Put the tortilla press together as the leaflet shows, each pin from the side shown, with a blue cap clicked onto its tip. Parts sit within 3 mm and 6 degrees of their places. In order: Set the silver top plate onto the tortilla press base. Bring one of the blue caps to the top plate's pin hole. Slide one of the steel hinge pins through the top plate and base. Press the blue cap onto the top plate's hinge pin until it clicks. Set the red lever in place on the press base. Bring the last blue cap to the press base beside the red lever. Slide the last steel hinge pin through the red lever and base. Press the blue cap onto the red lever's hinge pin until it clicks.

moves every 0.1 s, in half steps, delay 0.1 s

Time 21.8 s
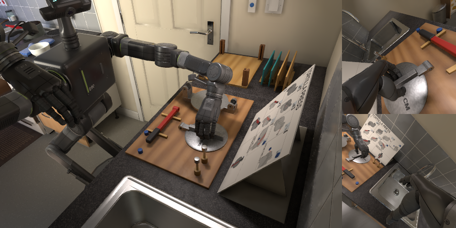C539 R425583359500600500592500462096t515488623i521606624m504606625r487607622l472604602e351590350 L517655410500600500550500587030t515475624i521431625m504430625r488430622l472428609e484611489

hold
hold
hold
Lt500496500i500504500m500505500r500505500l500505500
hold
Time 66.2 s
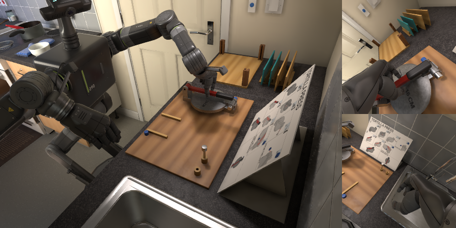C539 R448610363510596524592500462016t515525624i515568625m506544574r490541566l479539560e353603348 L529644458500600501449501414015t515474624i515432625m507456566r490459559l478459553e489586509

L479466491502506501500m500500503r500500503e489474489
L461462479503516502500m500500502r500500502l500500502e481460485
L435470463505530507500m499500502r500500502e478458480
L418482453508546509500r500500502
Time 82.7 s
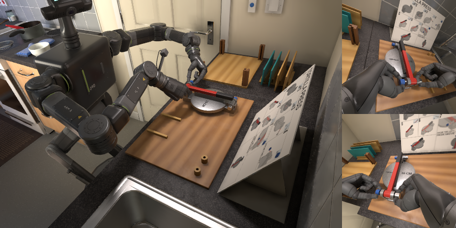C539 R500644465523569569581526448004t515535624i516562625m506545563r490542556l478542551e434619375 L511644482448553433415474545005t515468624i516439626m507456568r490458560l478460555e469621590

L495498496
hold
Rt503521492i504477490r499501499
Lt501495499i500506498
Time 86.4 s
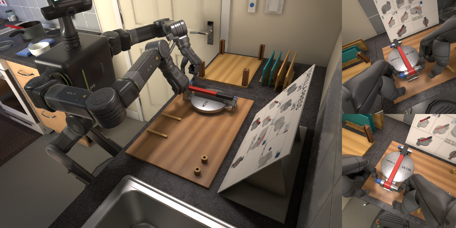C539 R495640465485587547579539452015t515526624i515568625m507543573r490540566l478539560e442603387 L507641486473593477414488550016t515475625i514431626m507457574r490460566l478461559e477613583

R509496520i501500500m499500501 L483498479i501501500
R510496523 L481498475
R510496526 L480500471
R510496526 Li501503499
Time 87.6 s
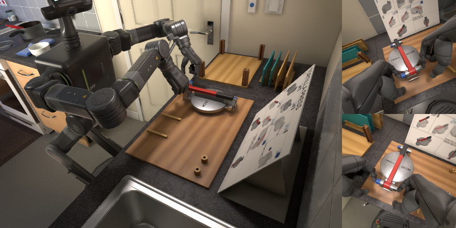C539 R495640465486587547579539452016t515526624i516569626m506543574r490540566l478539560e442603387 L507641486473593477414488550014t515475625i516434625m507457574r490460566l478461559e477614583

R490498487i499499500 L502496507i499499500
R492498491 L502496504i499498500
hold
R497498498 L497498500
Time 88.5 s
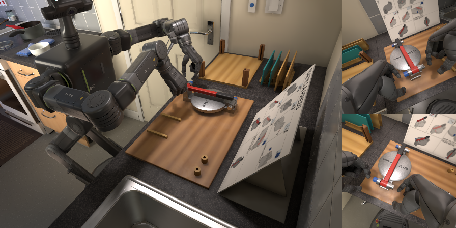C539 R493638461486587548579539453019t515523624i516570625m506543574r490540566l478539560e440602383 L509639489473593476414488550019t515477625i515430625m507457574r490460566l478461559e476613585

R449422439i499507500 L509422576
R441412430 L506412586
R439416432 L502414588
R451434446 L498434570
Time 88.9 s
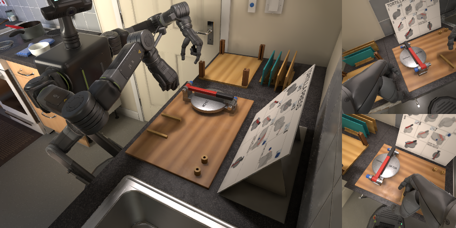C539 R483623449486587548579538453032t515515624i515579625m506543574r490540566l478539560e432596374 L510624505473593476414488550032t515486625i515421625m507457574r490460566l478461559e469609591

R466454463 L498456547
R484478482 L500478523
R493490492
hold
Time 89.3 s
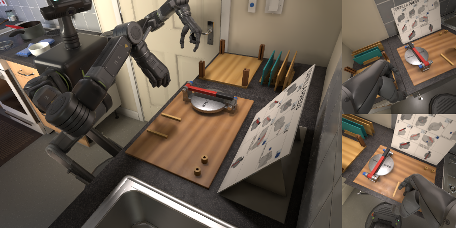C539 R477615443486587548579539453032t515515624i515579625m506543574r490540566l478539560e425592368 L510616514473593476414488550032t515486625i515421625m507457574r490460566l478461559e465607595

hold
hold
hold
hold
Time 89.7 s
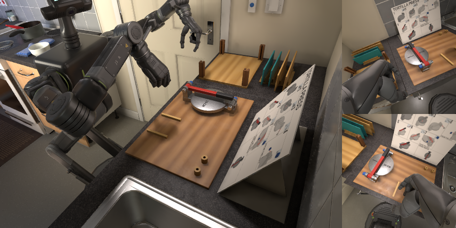C539 R477615442486587548579539453032t515515624i515579625m506543574r490540566l478539560e425592368 L511616514473593476414488550032t515486625i515421625m507457574r490460566l478461559e465607595

hold
hold
hold
hold
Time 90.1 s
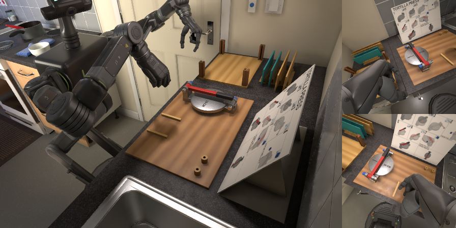C539 R477615443486587548579539453032t515515624i515579625m506543574r490540566l478539560e425592368 L511616514473593476414488550032t515486625i515421625m507457574r490460566l478461559e465607595

done
